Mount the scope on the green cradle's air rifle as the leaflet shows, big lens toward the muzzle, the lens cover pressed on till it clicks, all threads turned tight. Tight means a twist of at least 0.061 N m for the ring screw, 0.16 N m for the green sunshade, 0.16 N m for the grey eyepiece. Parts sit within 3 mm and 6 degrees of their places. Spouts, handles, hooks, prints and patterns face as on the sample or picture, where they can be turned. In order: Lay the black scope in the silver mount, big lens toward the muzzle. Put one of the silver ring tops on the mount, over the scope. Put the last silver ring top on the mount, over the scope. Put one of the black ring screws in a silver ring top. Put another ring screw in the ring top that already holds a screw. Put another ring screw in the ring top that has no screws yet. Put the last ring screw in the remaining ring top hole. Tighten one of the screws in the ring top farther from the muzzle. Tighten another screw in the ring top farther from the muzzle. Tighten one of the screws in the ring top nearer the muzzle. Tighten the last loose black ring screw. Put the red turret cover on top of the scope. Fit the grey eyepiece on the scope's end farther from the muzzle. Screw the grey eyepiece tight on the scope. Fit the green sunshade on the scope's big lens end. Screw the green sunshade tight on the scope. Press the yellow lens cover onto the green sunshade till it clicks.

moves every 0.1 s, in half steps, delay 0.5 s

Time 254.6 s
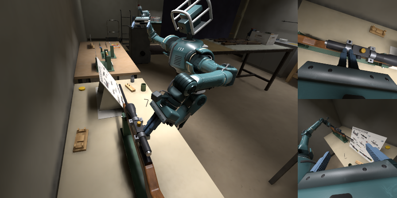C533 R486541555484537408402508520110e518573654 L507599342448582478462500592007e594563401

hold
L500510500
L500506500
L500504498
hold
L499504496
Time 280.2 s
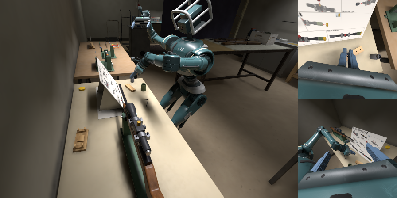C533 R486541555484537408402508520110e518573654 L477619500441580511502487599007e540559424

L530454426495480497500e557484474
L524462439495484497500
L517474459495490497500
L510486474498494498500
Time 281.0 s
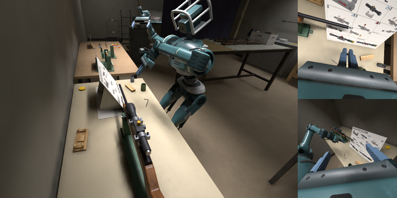C533 R486541555484537408402508520110e519573654 L491597466445583490470491595007e565551410

hold
hold
L498500502
hold
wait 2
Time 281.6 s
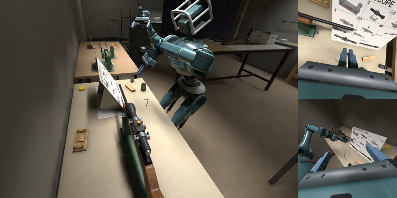C533 R486541555484537408402508520110e519573654 L492596464445583489468492594007e566551409

B501501500
B501504500
B501507500
B502511500
B504514500
B505518500
B505521500
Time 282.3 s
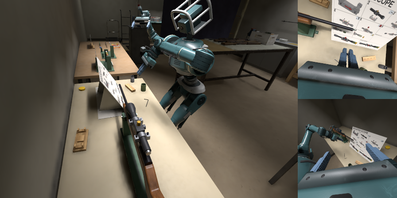C533 R486541555484537408402508520110e519573653 L491596464445583489468492594007e565551409

B505524500
B506527500
B507529500
B507531501
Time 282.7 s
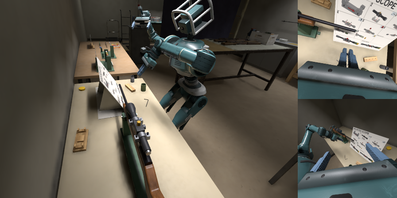C533 R487541550484537408402508520110e519573647 L492596459445583489468492594007e566551403

B507533501
B508535500
B509536500
B509537500
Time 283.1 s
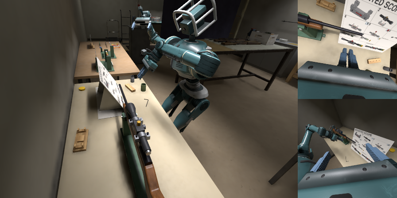C533 R488541538484537408402508520110e521573635 L493596447445583489468492594007e568551391

B509538500
B508538500
B508537500
B509537500
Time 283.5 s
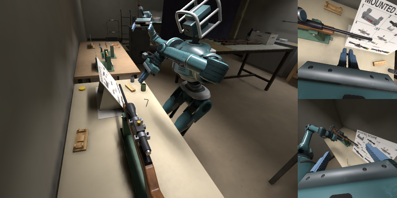C533 R490541523484537408402508520110e522573619 L495596432445583489468492594007e570551375

B509536501
B508535501
L500500500 B507534500
B507532500
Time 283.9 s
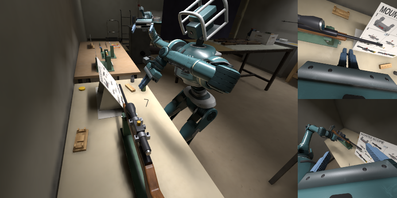C533 R492541505485537408402508520110e524573602 L497596415445583489468492594007e572551358

B507529500
B507526500
B506524500
B505521500
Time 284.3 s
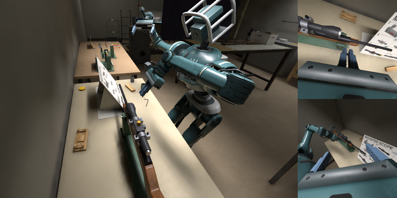C533 R494541489485537408402508520110e526573586 L499596398445583489468492594007e574551341

B504518500
B503514500
B502511500
B501507500
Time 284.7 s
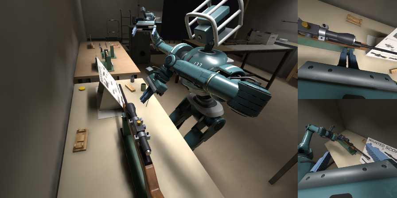C533 R495541476485537408402508520110e527573574 L501596385445583489468491594007e575551329

B501504500
hold
hold
hold
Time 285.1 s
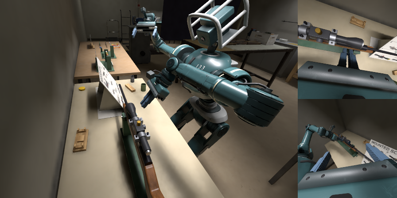C533 R496541468485537408402508520110e528573567 L502596378445583489468491594007e576551322

hold
hold
L507496491498500498500
L514492484496498499500
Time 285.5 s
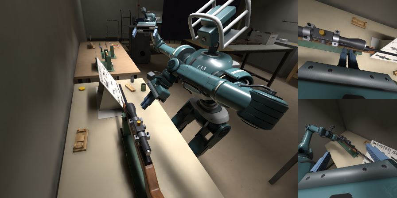C533 R496541467485537408402508520110e528573566 L502596376445583489468492594007e576551321

L522490476493496497500
L527488469491496497500
L526488471492496499500
L520492476494496499500
L514496486496498499500
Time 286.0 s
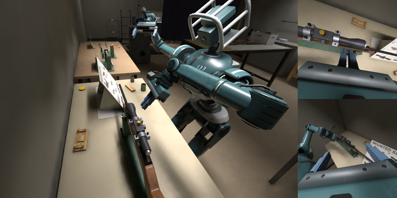C533 R496541467485537408402508520110e528573566 L503595375446583488468493594007e578550321

L507498493
hold
L502500498
hold
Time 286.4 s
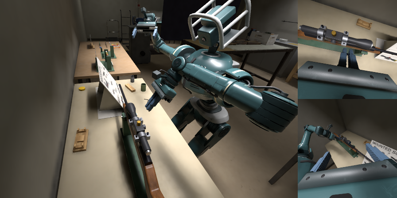C533 R497541467485537408402508519110e528573566 L508593369447583482465498594007e583551319

hold
hold
hold
hold
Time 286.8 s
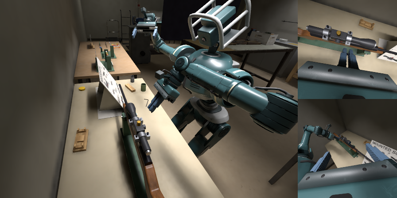C533 R496541467485537408402508520110e528573566 L510592367447583480465500594007e584551319

L491504497
L481508495
L468512489
L459514486
L460516488
L468516489e485500507
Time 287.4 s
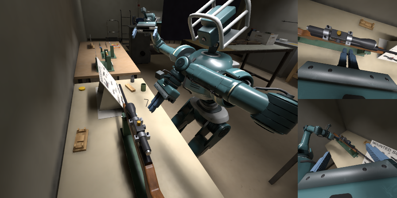C533 R497541467485537408402508520110e528573566 L509593367447583480465500593007e584551319

L481512493
L494506499
L500504500
hold
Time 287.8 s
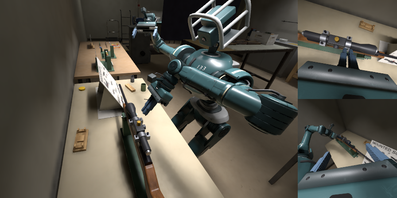C533 R496541467485537408402508520110e528573566 L501596364448583480465500594007e580553319

hold
hold
hold
hold
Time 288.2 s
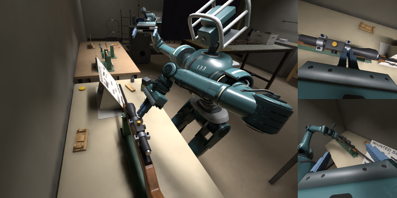C533 R496541467485537408402508520110e528573566 L499598364447583480465500594007e579553320

L502500500
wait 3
L500502500
L500504500
L500506500500502498500
L500506500
L500508500500500500500
L500512500
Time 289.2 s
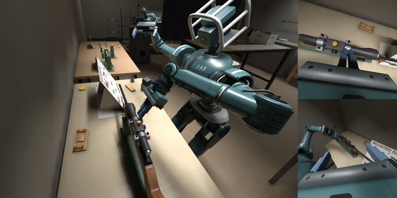C533 R496541467485537408402508520110e528573566 L499598364447583480465500594007e579553319

L500514500
L500518500
hold
hold
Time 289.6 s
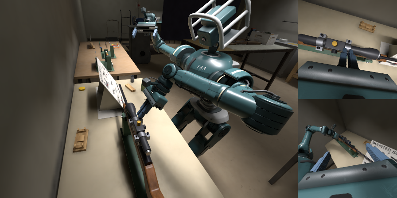C533 R497541467485537408402508520110e528573566 L499599364448583480465500594007e579553319

hold
L502512500
L502506500
L502502500
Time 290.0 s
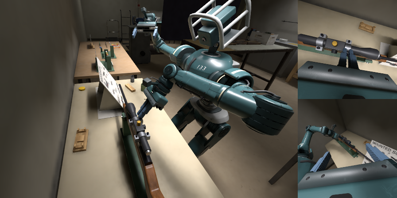C533 R497541467485537408402508520110e528573566 L499599364446582480465500594007e579553319

L502498500
hold
L500502500
L500508500
